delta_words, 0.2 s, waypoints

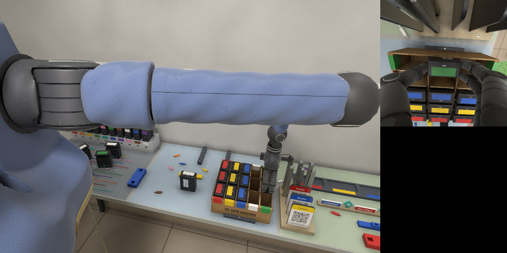R 346 804 842, 0 100 0, -27 0 -96, 73, tips 0 -48 176, 15 48 178, -15 48 178. Base. Camera 923, -1 51 86, 100 1 0

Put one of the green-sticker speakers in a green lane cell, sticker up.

R down 9 tipaway 0 close 15t500513498i500490499m500489499
